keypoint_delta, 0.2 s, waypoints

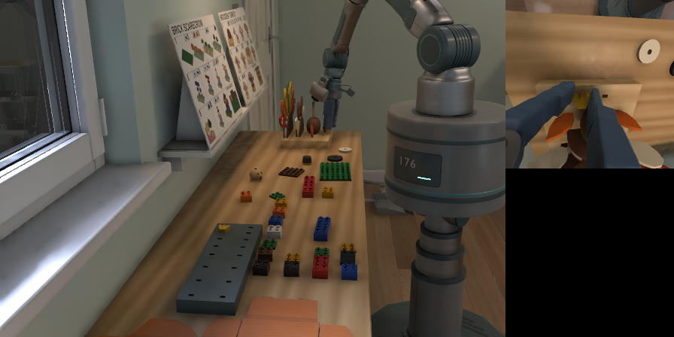R 262 509 2022, -11 98 -13, -44 -17 -88, 26. Base. Camera 569, -1 31 95, 100 4 0

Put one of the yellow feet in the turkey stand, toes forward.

R500509499497499497501501506 B500500500
